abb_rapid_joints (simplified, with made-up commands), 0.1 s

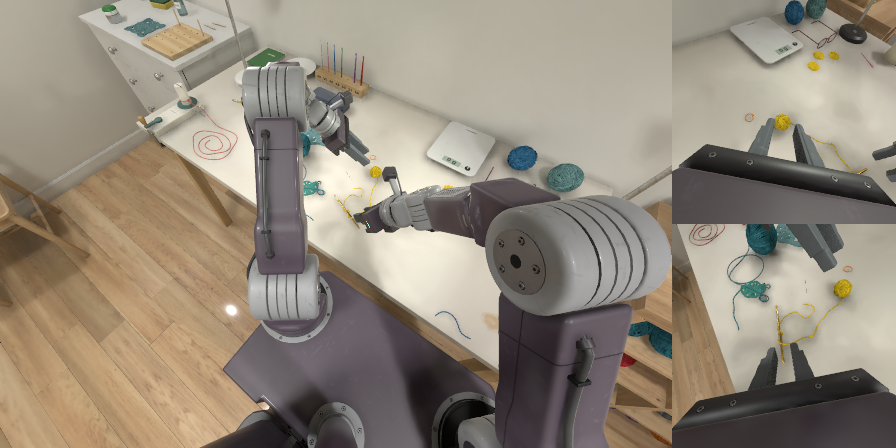R joints -46 32 112 77 14 83, 355 215 814, 19 55 -82, 94 -33 -1, 24. L joints 38 44 86 50 61 59, 515 320 840, 42 -52 -74, -80 -60 -3, 33. Torso joints 520. Camera -4 42 1417, 41 31 -86, 59 -81 0
T_ROB_R: MoveAbsJ [-46.4,32.2,111.7,77.2,14.5,83.0], v10, fine, tool0;
T_ROB_R: g_MoveTo 24.0;
T_ROB_L: MoveAbsJ [37.8,43.7,86.1,49.8,60.8,59.1], v10, fine, tool0;
T_ROB_L: g_MoveTo 33.0;
Set_torso [520.3];

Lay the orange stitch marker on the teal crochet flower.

T_ROB_R: MoveAbsJ [-45.7,27.3,113.0,64.0,16.2,96.1], v600, fine, tool0;
T_ROB_L: MoveAbsJ [37.1,52.0,70.8,47.4,63.7,66.9], v800, fine, tool0;
